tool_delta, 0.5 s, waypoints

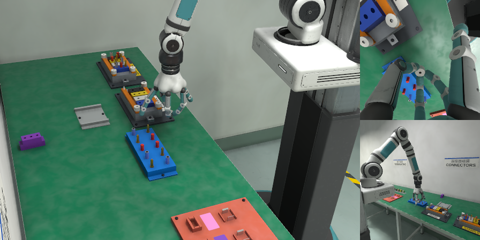R -8 790 1313, 0 100 0, 48 -1 -88, 18, tips 0 -16 145, 100 -32 140, 10 14 146, -10 14 146, -90 -29 145. Base. Camera 884, 2 53 85, 100 -3 0

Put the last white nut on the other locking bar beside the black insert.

R469304499500501478485t500511494i500500500m494492495r507492494l500500500 B500500500
